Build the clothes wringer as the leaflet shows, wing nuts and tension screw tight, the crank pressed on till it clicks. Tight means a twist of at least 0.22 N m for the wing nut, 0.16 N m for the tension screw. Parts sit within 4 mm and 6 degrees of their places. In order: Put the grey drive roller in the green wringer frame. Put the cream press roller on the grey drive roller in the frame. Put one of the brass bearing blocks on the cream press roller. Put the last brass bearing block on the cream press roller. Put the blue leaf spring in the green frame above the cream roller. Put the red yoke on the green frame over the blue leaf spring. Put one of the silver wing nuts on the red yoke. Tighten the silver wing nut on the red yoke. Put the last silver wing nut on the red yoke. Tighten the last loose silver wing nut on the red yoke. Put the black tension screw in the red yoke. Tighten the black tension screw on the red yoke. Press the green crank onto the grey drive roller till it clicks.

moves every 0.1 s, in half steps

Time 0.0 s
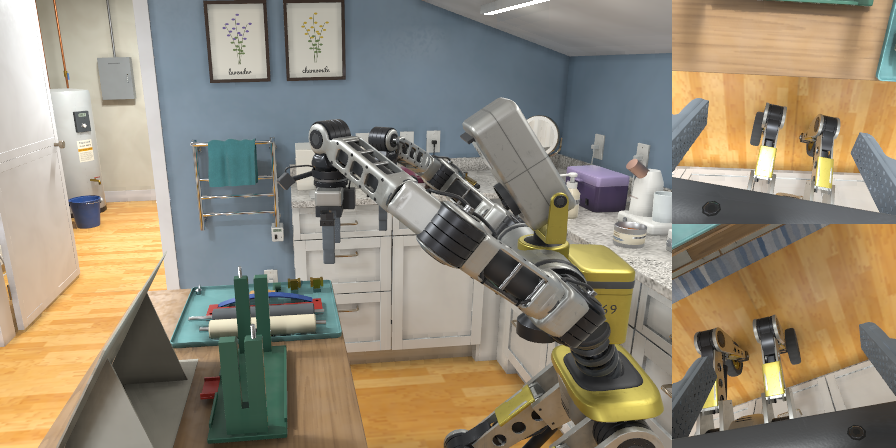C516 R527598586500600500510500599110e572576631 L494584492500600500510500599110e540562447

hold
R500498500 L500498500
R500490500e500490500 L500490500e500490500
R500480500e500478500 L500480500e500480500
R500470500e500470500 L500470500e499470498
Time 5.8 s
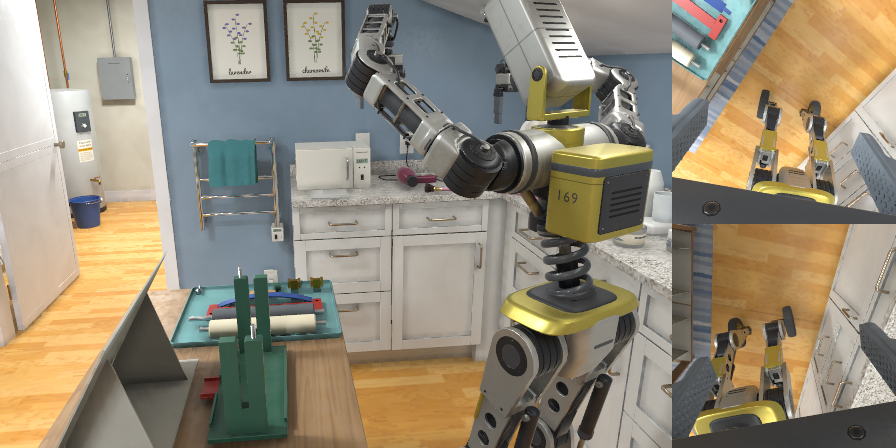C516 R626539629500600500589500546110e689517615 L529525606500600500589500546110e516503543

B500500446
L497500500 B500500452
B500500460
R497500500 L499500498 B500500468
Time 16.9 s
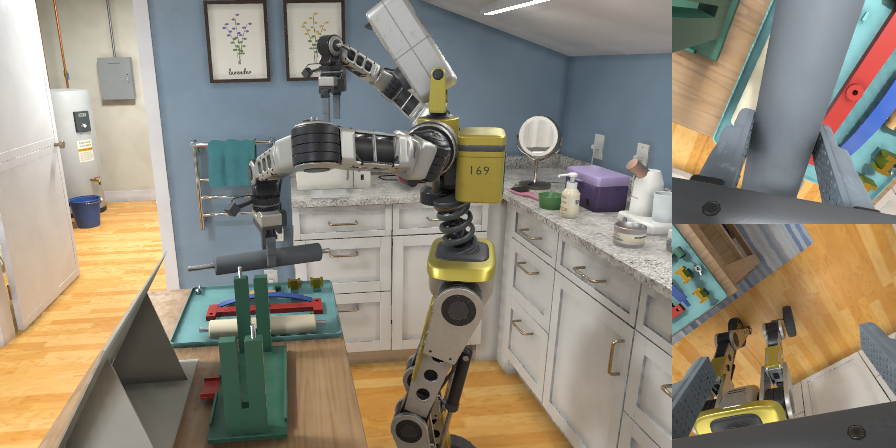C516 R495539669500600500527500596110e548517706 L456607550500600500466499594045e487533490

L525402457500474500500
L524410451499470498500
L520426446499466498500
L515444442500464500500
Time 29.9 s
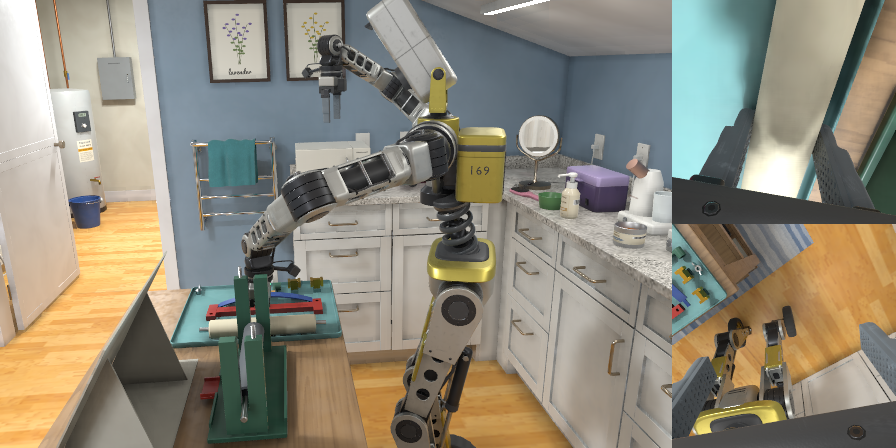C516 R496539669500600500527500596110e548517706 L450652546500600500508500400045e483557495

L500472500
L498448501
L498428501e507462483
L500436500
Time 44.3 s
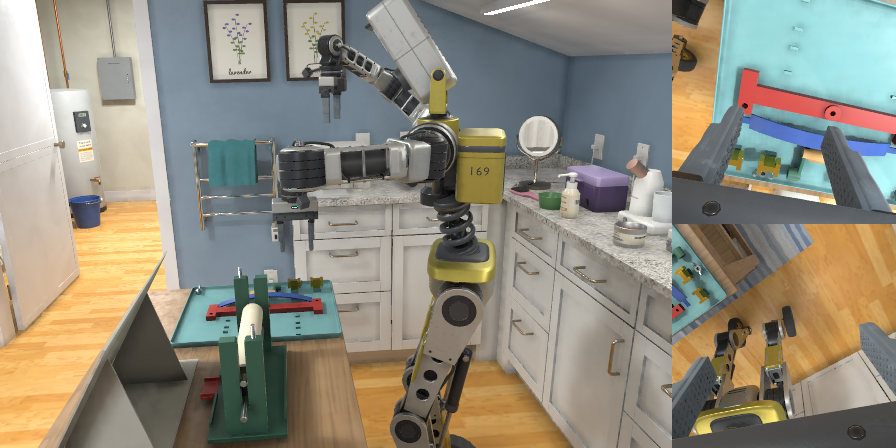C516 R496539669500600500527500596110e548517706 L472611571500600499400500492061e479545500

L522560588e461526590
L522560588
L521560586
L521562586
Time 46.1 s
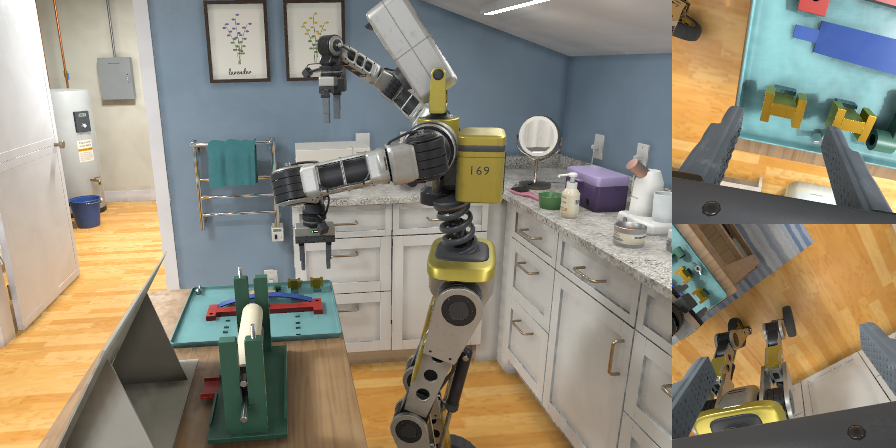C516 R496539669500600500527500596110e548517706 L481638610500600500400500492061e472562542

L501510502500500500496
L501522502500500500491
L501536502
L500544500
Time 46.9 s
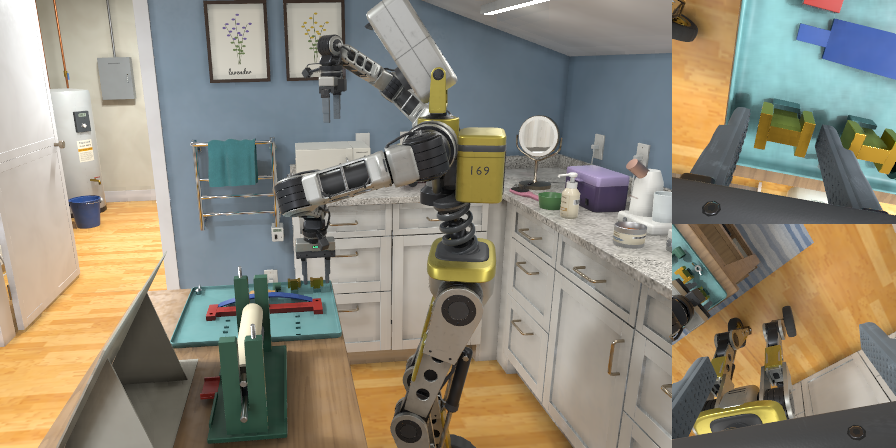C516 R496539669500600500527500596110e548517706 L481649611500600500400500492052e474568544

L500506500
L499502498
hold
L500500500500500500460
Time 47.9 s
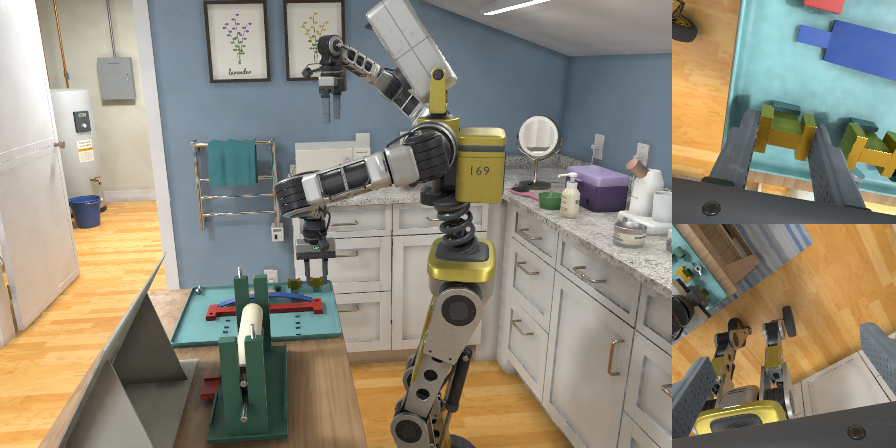C516 R496539669500600500527500596110e548517706 L481649610500600500400500492037e474568543

L500460500
L500446500e490464493
L500450500
L500466500
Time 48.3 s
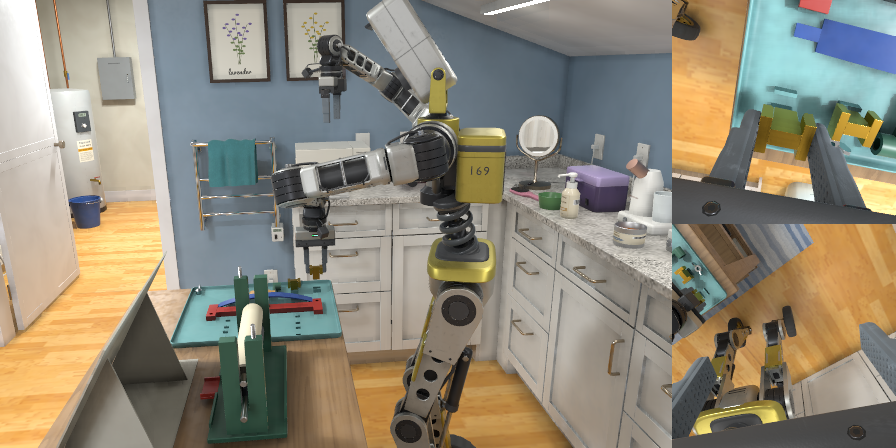C516 R496539669500600500527500596110e548517706 L481640610500600500400500492037e472562542

L500482500
hold
hold
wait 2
L501500502
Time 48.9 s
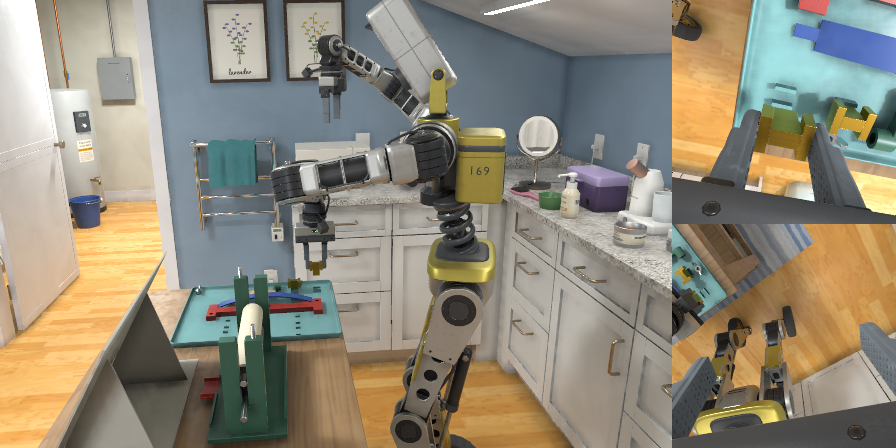C516 R496539669500600500527500596110e548517706 L481637610500600500400500492037e472561542

hold
L501500502
hold
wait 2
L498494487500496500500
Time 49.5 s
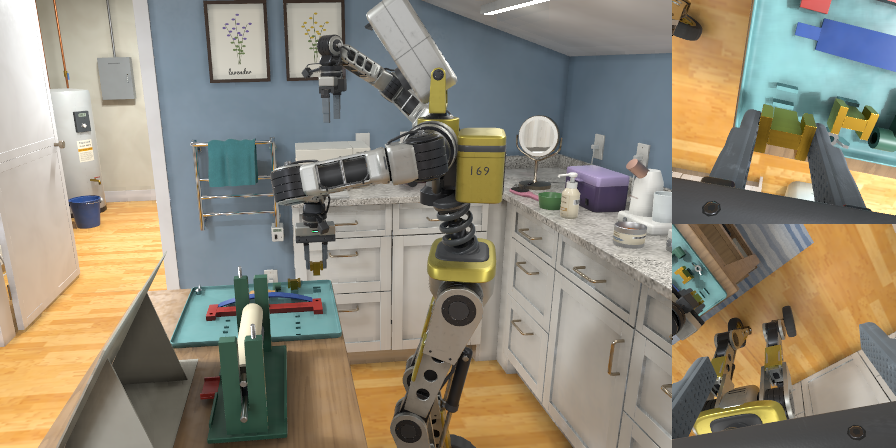C516 R496539669500600500527500596110e548517706 L482638610500600500400500491037e472561542

L498486470500492500500
L496476446500486500500
L495468425500478500500
L493462411500474500500
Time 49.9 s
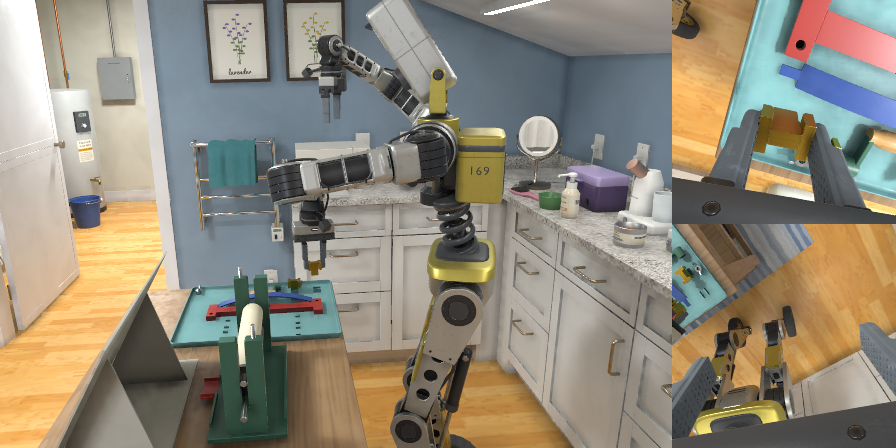C516 R496539669500600500527500596110e548517706 L480632597500600501402500478037e471558530

L491460403500472500500
L491458400499472498500
L493458399499472498500
L491458400497472500500e540470399
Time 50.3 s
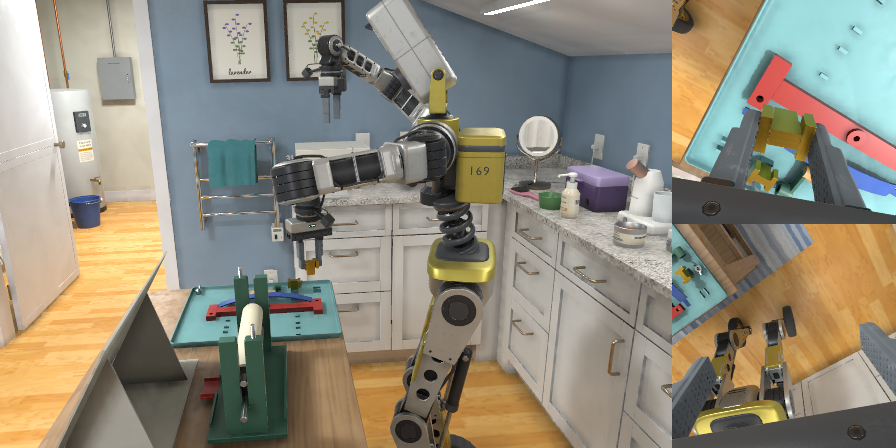C516 R496539669500600500527500596110e548517706 L479623575500600501409500458037e476552507

L491460400497472500500e549470405
L493460401499470498500e561476404
L491458400500470500500e572482405
L491458400500472500500e582486416
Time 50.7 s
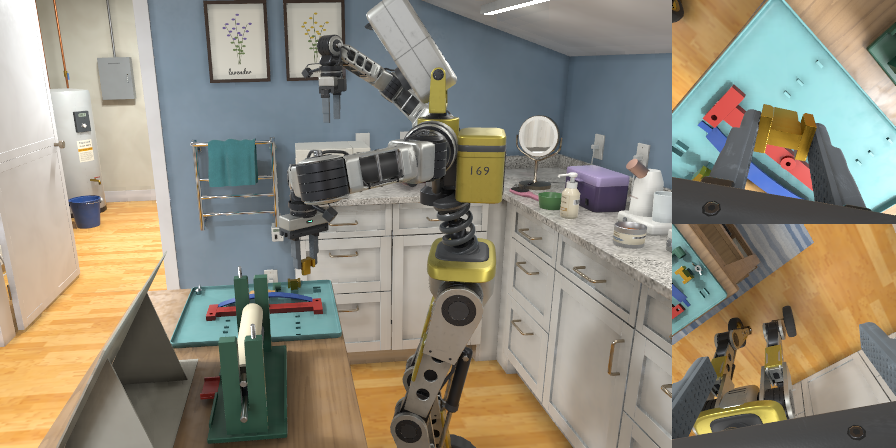C516 R496539669500600500527500596110e548517706 L477614552500600501421500438037e490547485

L491458400500472500500e586490425
L491458400497472500500
L491460400497472500500
L490460401500472500500
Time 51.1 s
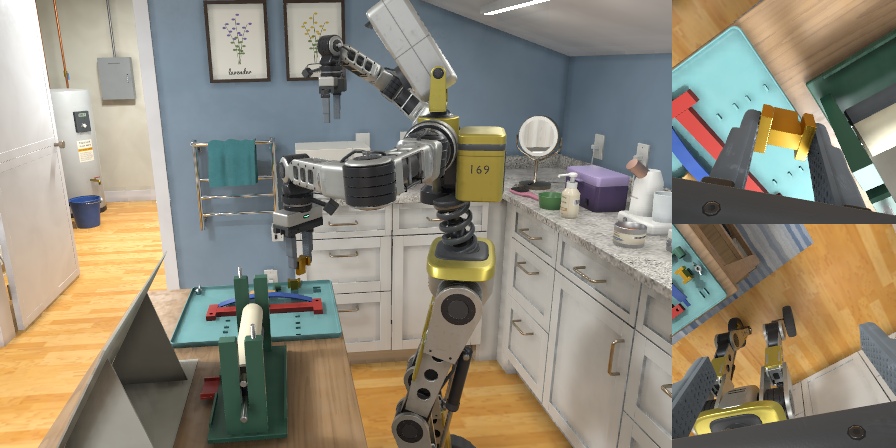C516 R496539669500600500527500596110e548517706 L475605530500600500436500423037e510546470

L491458400500472500500
L491458400499472498500e574512473
L490458401499472498500e567514483
L490460401498472501500e556514489
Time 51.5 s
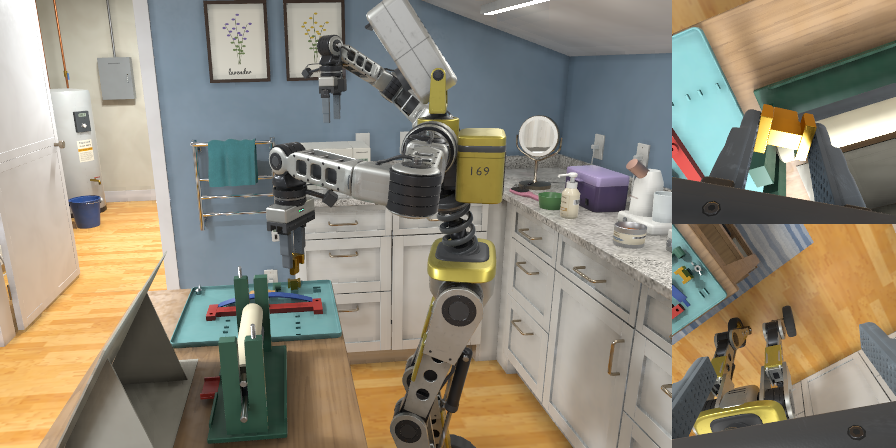C516 R496539669500600500527500596110e548517706 L473595508500600501455501411037e528548463

L489462399498472501500e546512491
L483468399499470498500e531510495
L478474398499470498500
L472482397498472501500
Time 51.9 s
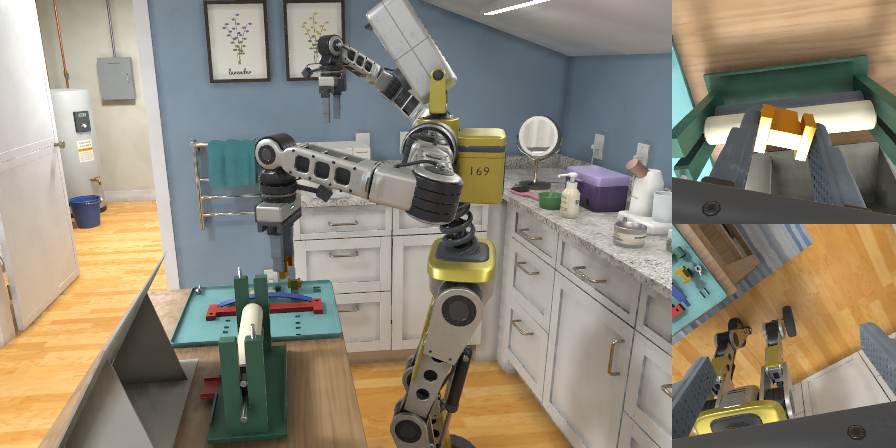C516 R496539669500600500527500596110e548517706 L469589485500600501476501403037e535550462

L468492398498472501500
L460502401497472500500
L455512404497472500500
L453518411498476501500
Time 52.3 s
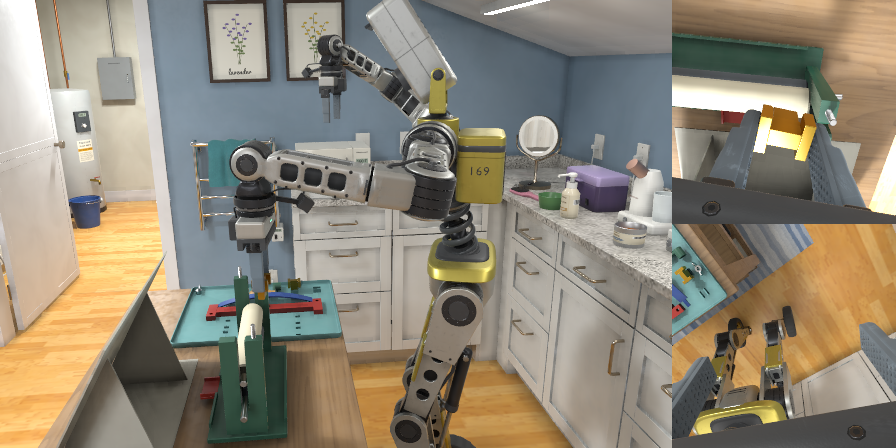C516 R496539669500600500527500596110e548517706 L461590463500600501497501400037e533548462

L452522421498480501500
L462518444498484501500
L474514467497490500500
L486506488
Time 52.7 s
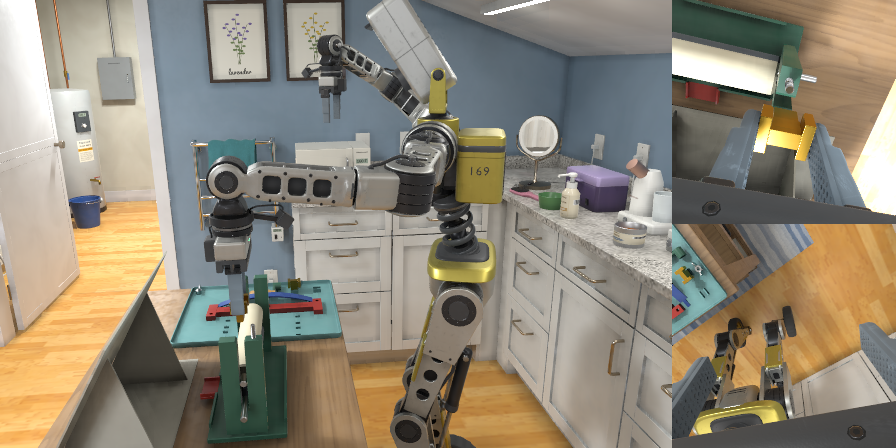C516 R496539669500600500527500596110e548517706 L454594452501600501507501400037e525547464

L496502498498500501500
hold
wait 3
L498498501
hold
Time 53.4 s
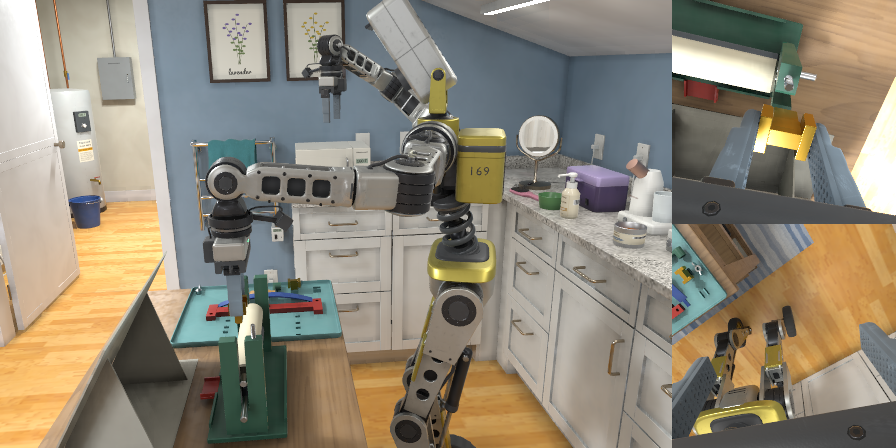C516 R496539669500600500527500596110e548517706 L454594452500600500507500400037e525547464

hold
hold
L500508500
L500520500
L500528500500498500500
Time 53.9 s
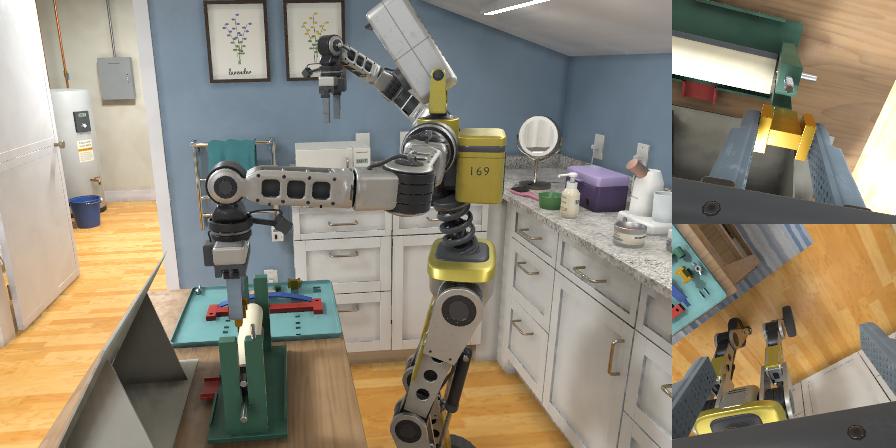C516 R496539669500600500527500596110e548517706 L454596452500600500507500400037e525547464

L498530501
L501526502
L500520500
L500516500
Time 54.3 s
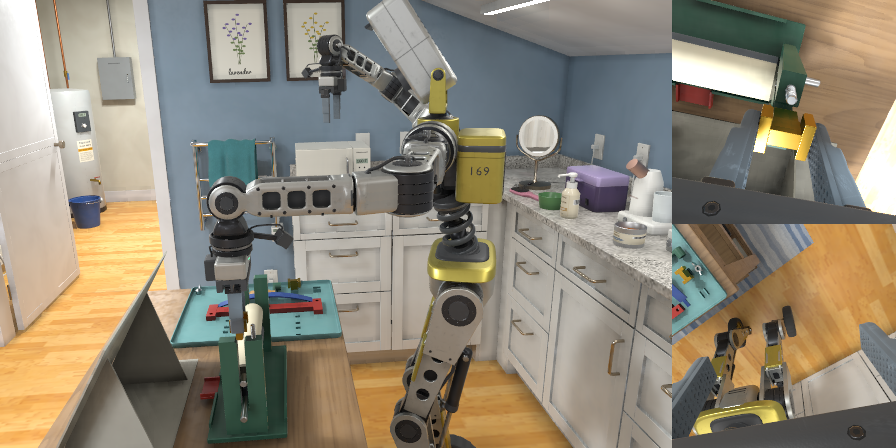C516 R496539669500600500527500596110e548517706 L454602452500600500508500400037e525547464

L500514500
L500512500
L500512500
L500512500
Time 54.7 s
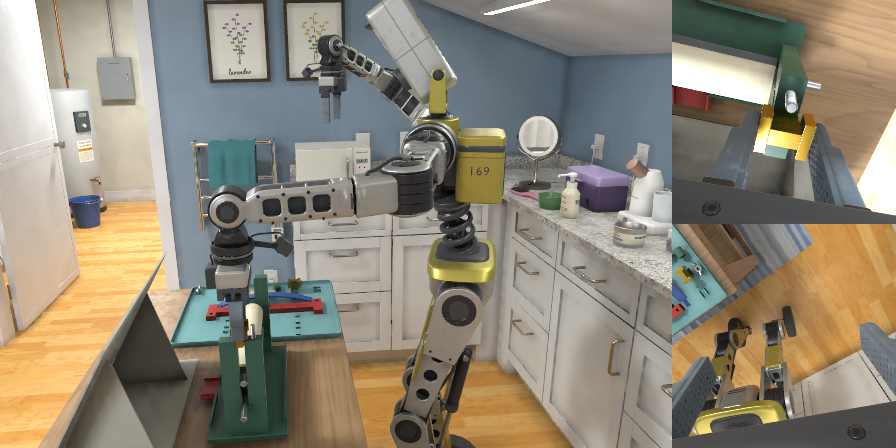C516 R496539669500600500527500596110e548517706 L454606452500600500508500400037e525547464

L500514500
L500516500
L500522500
L500536500
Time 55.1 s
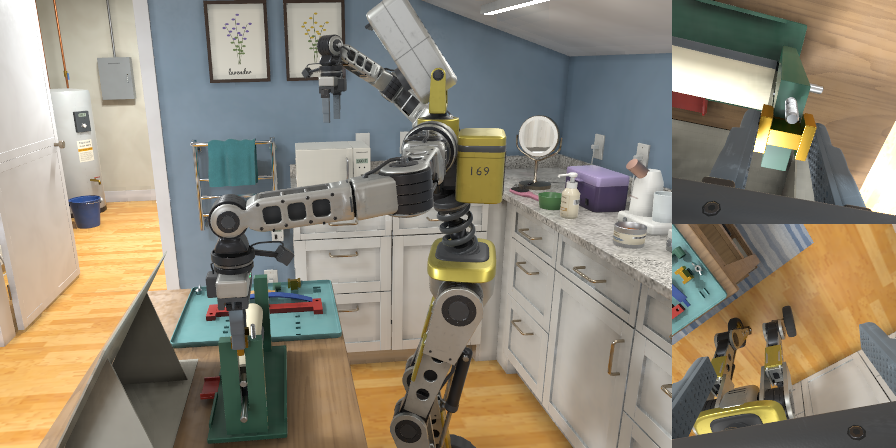C516 R496539669500600500527500596110e548517706 L454610452500600500508500400037e525547464

L500550500
L500546500
L500530500
L500516500
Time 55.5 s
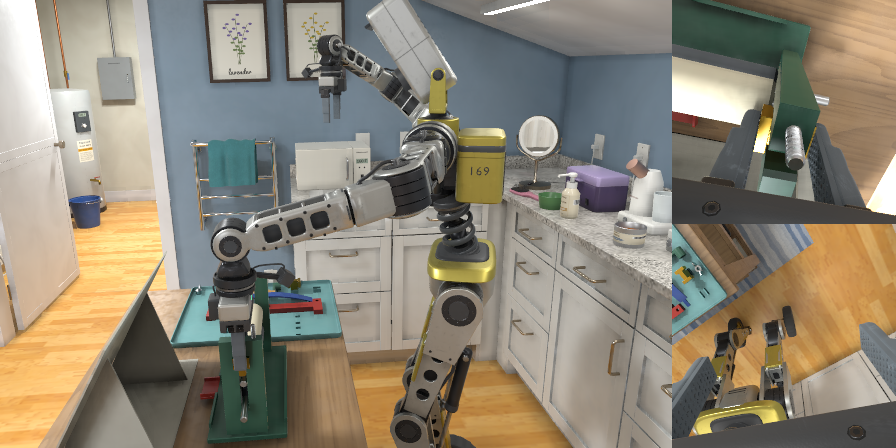C516 R496539669500600500527500596110e548517706 L454619452500600500508500400037e523548464

L500510500
hold
hold
hold
hold
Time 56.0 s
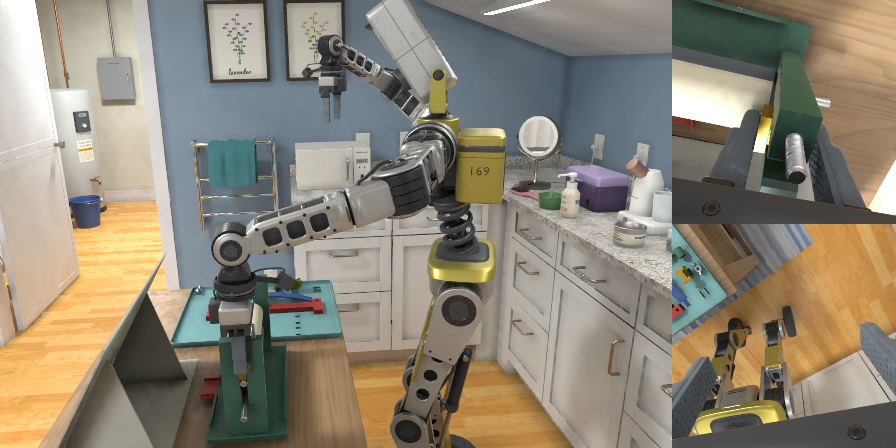C516 R496539669500600500527500596110e548517706 L454621452500600500508500400037e523548464

L500502500500500500514
L500502500500500500512
hold
hold
L501492502
